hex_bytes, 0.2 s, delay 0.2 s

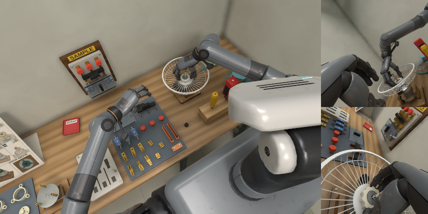R 52 804 630, 0 100 0, -100 0 4, 44, tips 17 14 124, 26 75 124, 6 74 125, -13 40 66. L -131 708 446, 43 73 53, -47 68 -56, 40, tips 17 -18 124, 26 -75 125, 6 -75 124, -13 -40 67. Base. Camera 928, -8 87 50, 100 9 0

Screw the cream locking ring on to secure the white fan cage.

80B8007F87FD8038C7B9B80980D7FC8007E47F28007E37FC7FF8017E180080080080080080095A800800800800800800800800800800800800800800800
